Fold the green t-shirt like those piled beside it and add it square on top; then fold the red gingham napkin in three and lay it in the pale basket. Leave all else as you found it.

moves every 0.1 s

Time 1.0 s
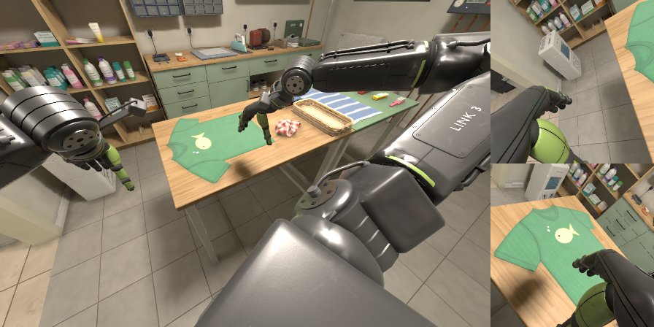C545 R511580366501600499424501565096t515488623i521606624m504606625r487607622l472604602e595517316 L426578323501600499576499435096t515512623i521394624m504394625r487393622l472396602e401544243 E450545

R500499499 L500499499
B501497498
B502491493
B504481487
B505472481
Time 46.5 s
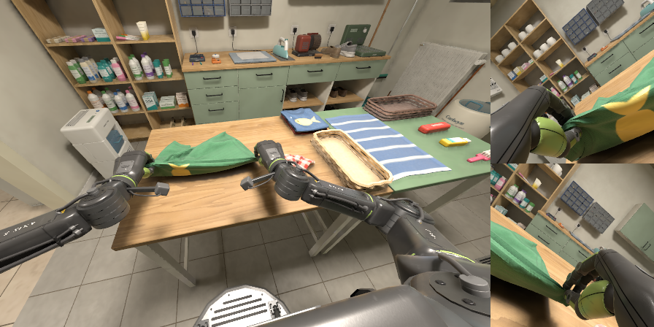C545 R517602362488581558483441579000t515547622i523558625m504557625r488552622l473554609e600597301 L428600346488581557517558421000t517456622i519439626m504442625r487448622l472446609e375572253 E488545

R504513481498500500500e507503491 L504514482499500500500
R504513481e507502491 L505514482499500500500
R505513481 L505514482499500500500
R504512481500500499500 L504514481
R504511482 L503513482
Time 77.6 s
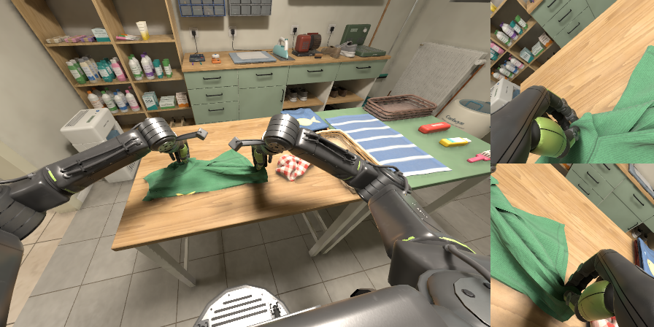C545 R515602352501600495479505598000t515545621i519559625m504557625r488552622l472554610e588584316 L450608364500600500521500402000t516453620i521439625m504444623r487445622l472443609e397566287 E488545

R500498498 L501494497
L501489496
R501497497 L501485494
R501497496499500500500 L501482492
R501497496 L502480490
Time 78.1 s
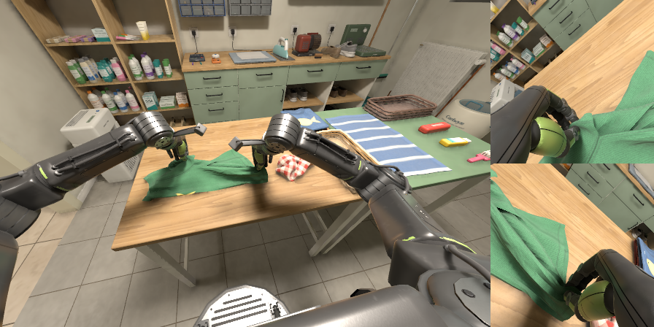C545 R516602351501600495480506598000t515545621i519559625m504557625r488552622l472554610e588584316 L450602362500600500521500402000t516453620i521439625m504444623r487446622l472444609e396564287 E488545

R501497496 L502481489
R502497495499500500500 L502483488
R502497495 L502484487
R501497495499500500500 L502485486499500500500
R501497494 L503486485498500500500
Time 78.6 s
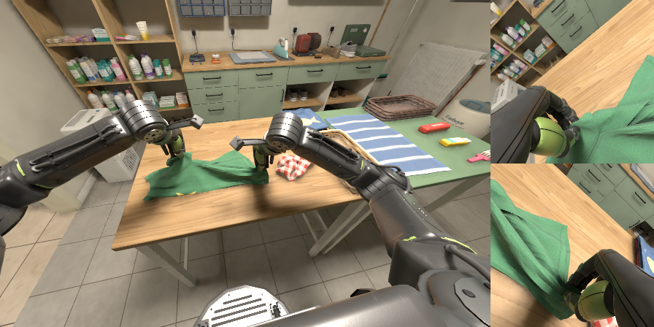C545 R516601349501600493480507598000t515545621i519559625m504557625r488552622l472554610e589584316 L451593355500600500521500402000t516453620i521439625m504444623r487446622l472444609e395560286 E488545

R502497494499500500500e503494501 L503486484498500499500
R502497494498500499500e506491502 L503487483497500499500
R502496494498500499500e505491502 L503488482496500499500
R502497493498500500500e504491501 L504489481496500499500
R502497493498500500500e504492501 L504489480496500499500
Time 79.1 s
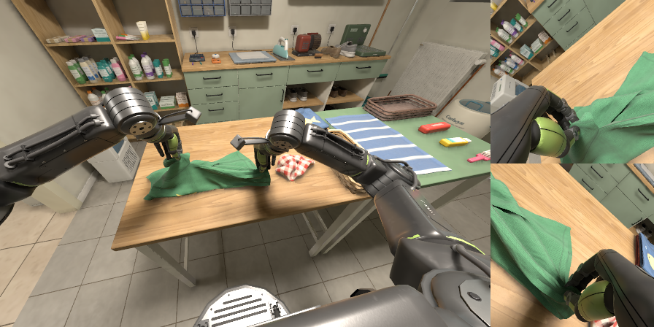C545 R517599346502599490480510597000t515545621i519559625m504557625r488552622l472554610e591579317 L453587346501600494521494402000t516453620i521439625m504444623r487446622l472444609e393557285 E488545

R502497493e503492501 L504491480496500499500e498491498
R502497493498500499500e503492501 L504493481496500499500
R502497494e503492501 L503494484496500500500
R501498496499500500500e503491501 L502496488496500500500
L502497492
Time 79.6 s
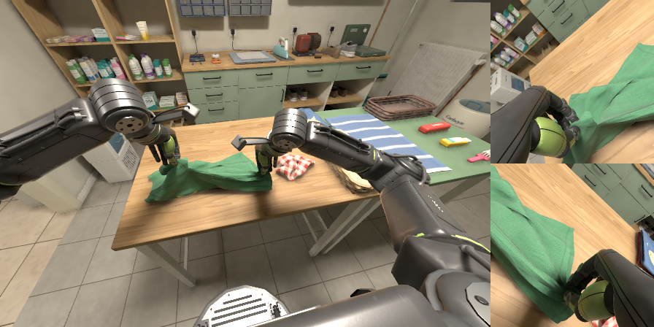C545 R518598343503599487479513597000t515545621i519559625m504557625r488552622l472554610e593575318 L454583337502599487521487403000t516453620i521439625m504444623r487446622l472444609e393553284 E488545

R501498499
L500499498
R500499499
hold
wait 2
R499499499
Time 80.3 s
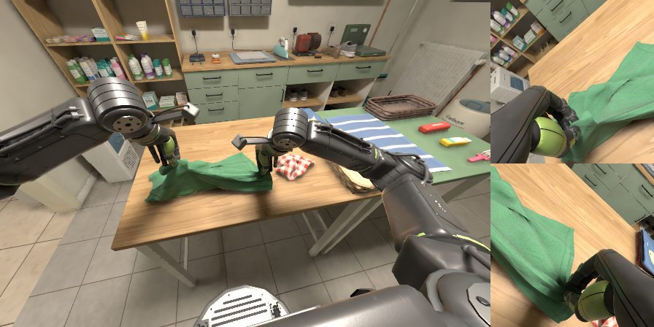C545 R518598343503599487479513597000t515545621i519559625m504557625r488552622l472554610e593574318 L455583336502599486521486403000t516453620i521439625m504444623r487446622l472444609e392553284 E488545

hold
R500499499
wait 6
R500494500501500500500 L500495500501500500500
R499489502502500500500 L500491501502500500500
R498484504504500501500 L499487502504500501500
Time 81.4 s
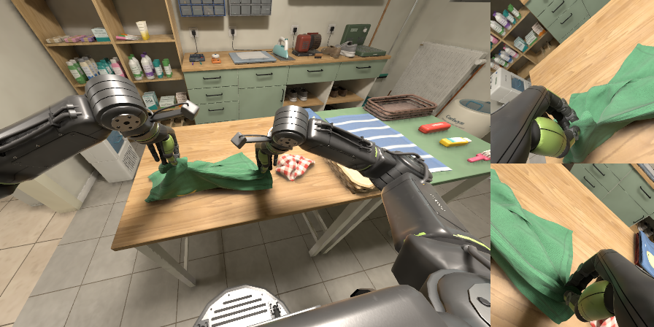C545 R518596343503599488479512597000t515545621i519559625m504557625r488552622l472554610e593573318 L455581336502599488521488403000t516453620i521439625m504444623r487446622l472444609e393552284 E488545

R498480506505500501500 L499484503505500501500
R498476507506500501500e500484504 L499481504506501501500
R498474508506500502500e500477504 L499479505507500501500
R498473509506500502500e501480503 L499478505507500501500
R497474509507500501500 L499478506506500502500
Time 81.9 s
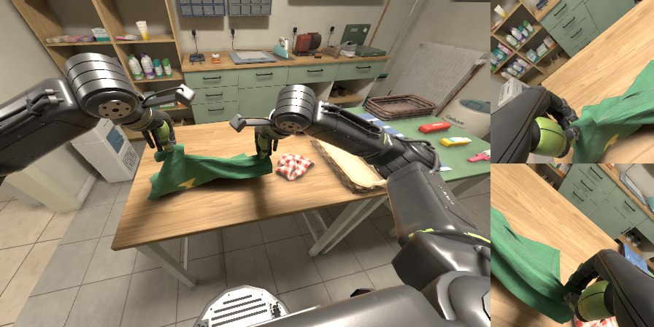C545 R517584348500600499479501598000t515545621i519559625m504557625r488552622l472554610e592565320 L454572340500600499521499402000t516453620i521439625m504444623r487446622l472444609e393548284 E488545

R497474509507500501500 L498477507507500502500
R498475509507500502500 L498479506507500501500
R498474510507500502500 L498478507507500501500
R497474510507500501500 L499477507506500501500
R497475510507500501500 L498477507506500502500
